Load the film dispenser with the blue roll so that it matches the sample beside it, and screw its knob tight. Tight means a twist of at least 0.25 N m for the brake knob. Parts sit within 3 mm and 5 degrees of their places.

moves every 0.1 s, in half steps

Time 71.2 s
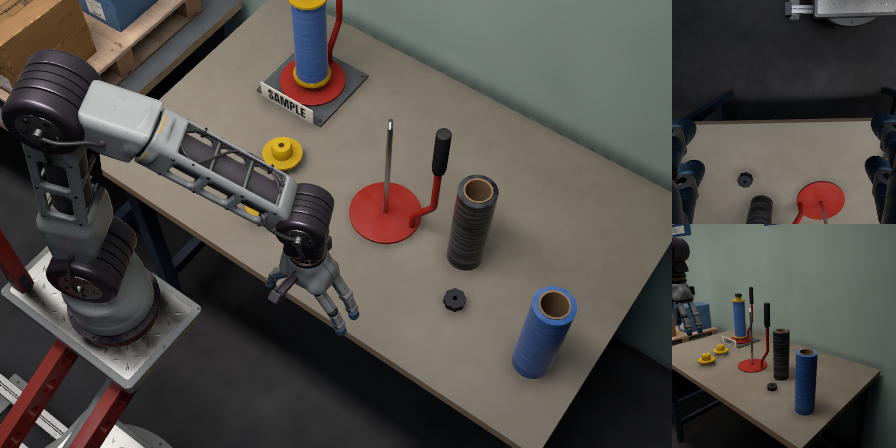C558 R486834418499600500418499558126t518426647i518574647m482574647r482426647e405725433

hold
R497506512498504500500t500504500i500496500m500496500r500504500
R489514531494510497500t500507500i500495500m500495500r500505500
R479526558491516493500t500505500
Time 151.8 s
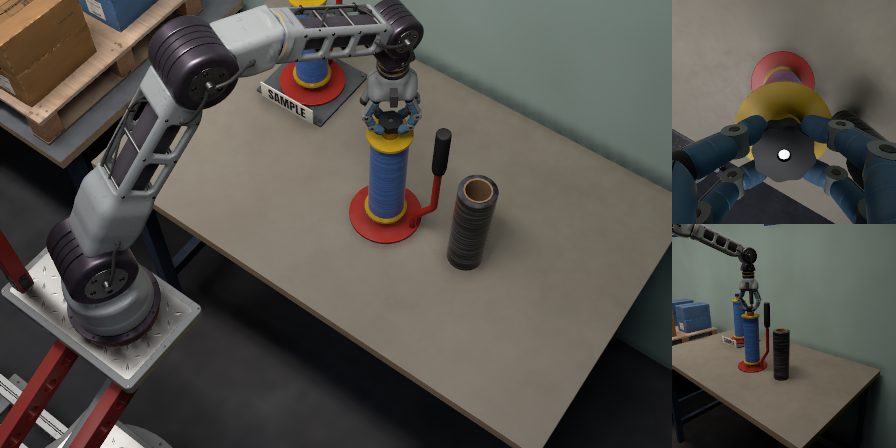C558 R521838517500600500600500494023t520481644i518520645m482520645r482480645e445745469

R500498500500610500500
R498498498500600500500
R498498498502586500500
R498498498502570500500t498518492i501470485m501471486r501530486
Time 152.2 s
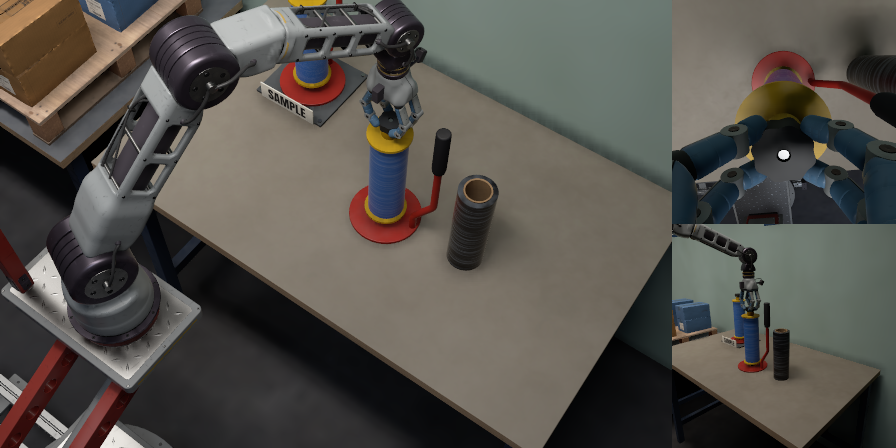C558 R521838517500600500573500431023t520481644i518520645m482520645r482480645e445745469

R498498500500556500500t498520491i501466482m501468483r501533483
R498498500500546500500i501466482m501467483r501533483
R498498498500532500500i501467482m501467483r501533483
Ri501467482m501467483r501533483
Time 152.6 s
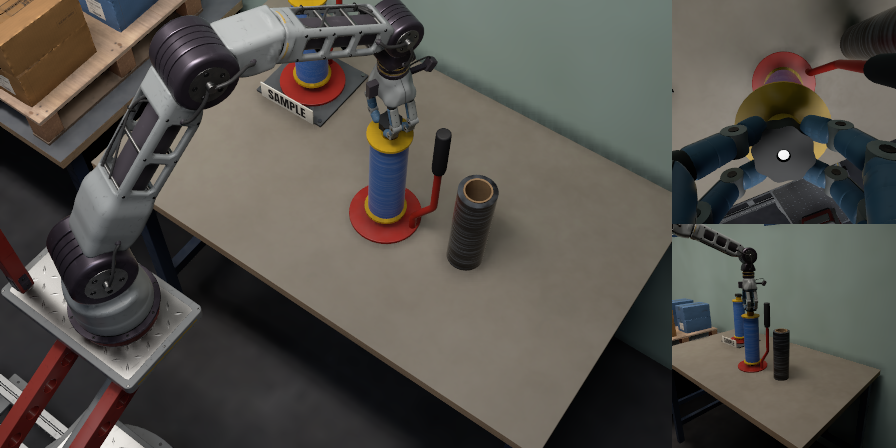C558 R521838517500600500548500412024t519480645i518520645m482520645r482480645e445745469

hold
R498498500500502500500
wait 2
Rt499516493i501474488m501474489r501526489
R498498498500500500500t500506498i500491497m500491497r500509497
R498498498500498500500t500499500i500500501m500500501r500500501
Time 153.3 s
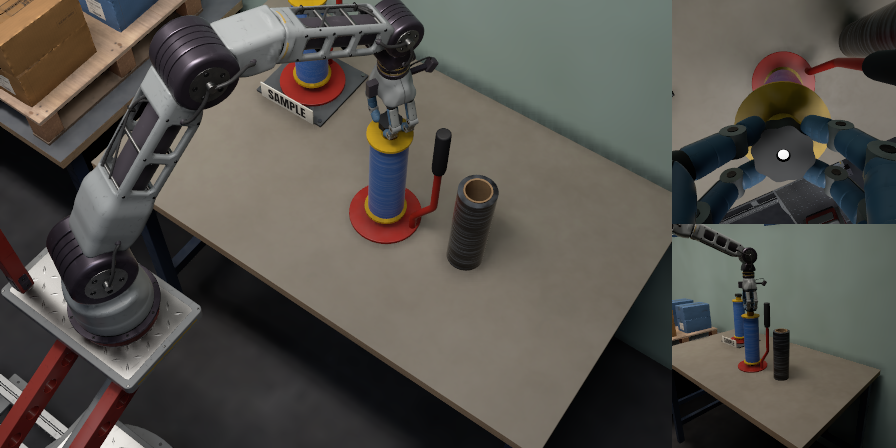C558 R521838517500600500546500411025t519480645i518520645m482520645r482479645e445745469

Ri500501500m500501500r500499500
R498498500500498500500
R498498500500498500500t500500499i500500499m500500499r500500499
R498488500t500498500i500502500m500502500r500498500
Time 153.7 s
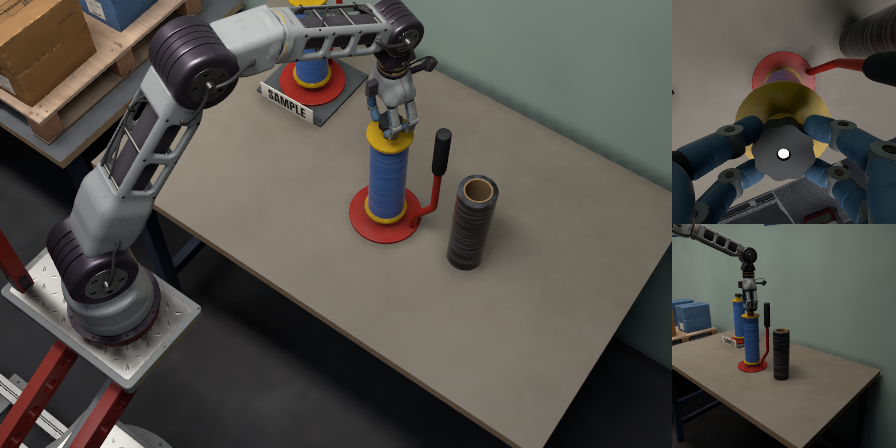C558 R521838517500600500548500412029t519478645i518523646m482522645r482477646e444745469

R498474498t499492500i500508500m500508500r500493500
R494452495t499486501i500513500m500514500r500487500
R489434493t499485502i500517500m500514501r500486501
R479420488t500488501m500513501r500487501
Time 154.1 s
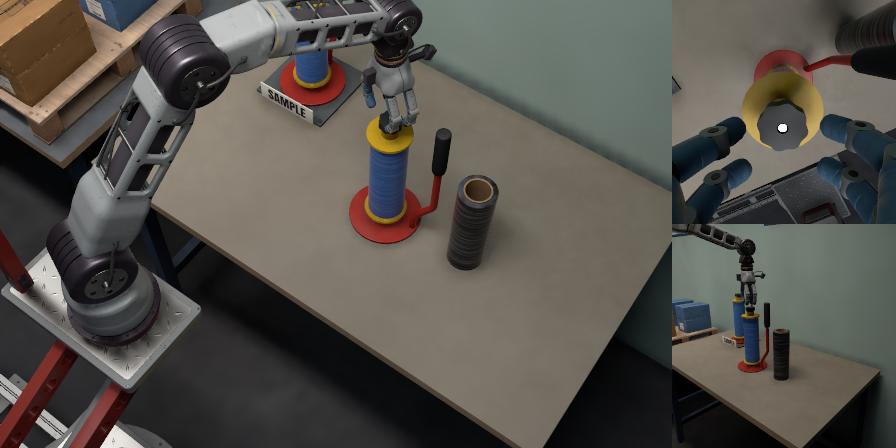C558 R520827516500600500548500412059t518462646i518538646m482536646r482464646e442743467

R473414484t500490501i500511501m500511501r500489501
R470412481t500491500i500508500m500510500r500490500
R471416483t500494500i500506500m500507500
R475430486i500503500
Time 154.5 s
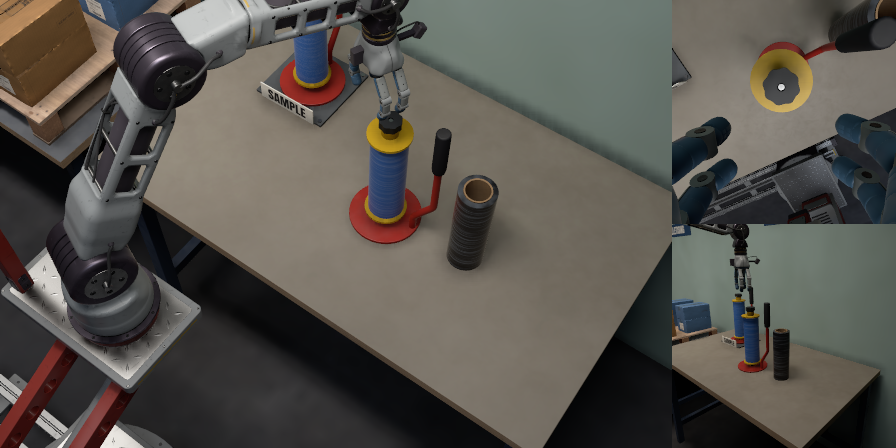C558 R514810512501600500548500412079t518453647i518547646m482547647r482453647e434737463

R483450490
R490474495
hold
hold
hold
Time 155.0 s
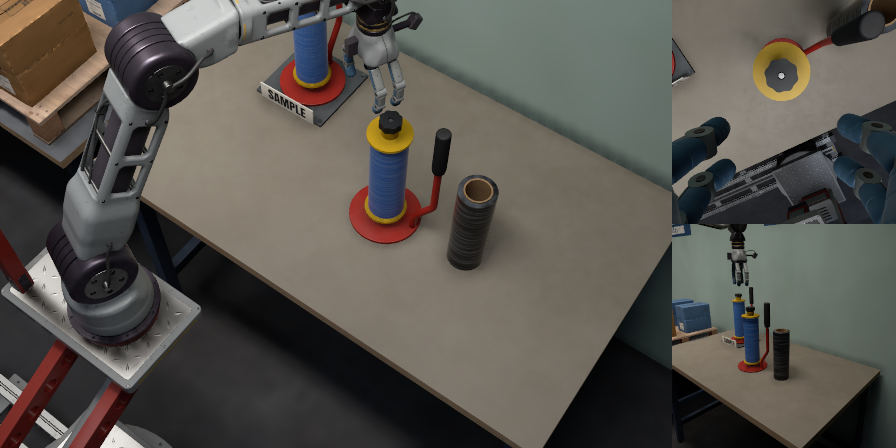C558 R512805511500600500548500412080t518452647i518548647m482548647r482452647e432736461

hold
hold
hold
R500502500
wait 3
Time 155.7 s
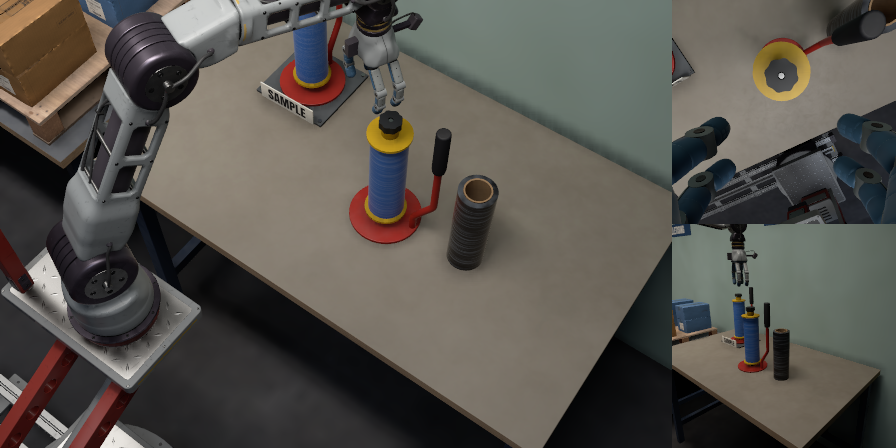C558 R512805511500600500548500412080t518452647i518548647m482548647r482452647e432736461

hold
hold
hold
hold
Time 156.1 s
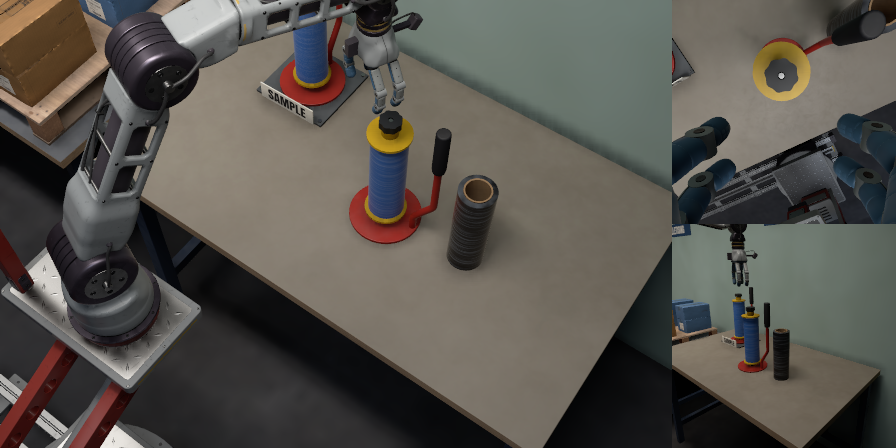C558 R512805511500600500548500412080t518452647i518548647m482548647r482452647e432736461

hold
hold
hold
hold
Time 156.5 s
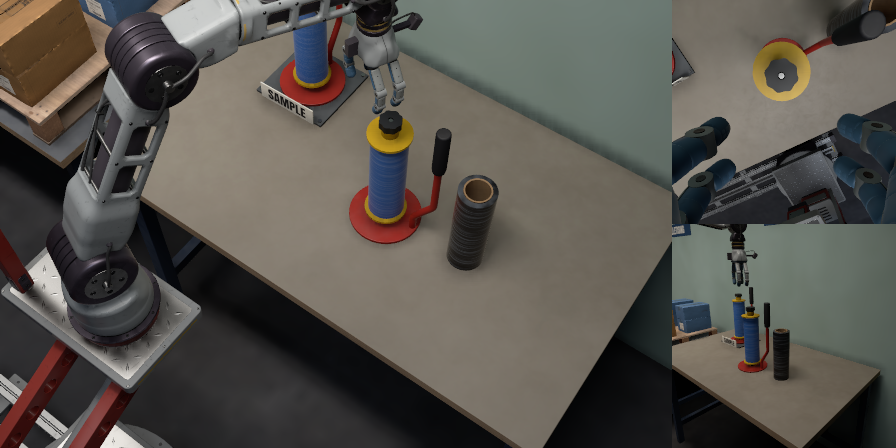C558 R512805511500600500548500412080t518452647i518548647m482548647r482452647e432736461

done
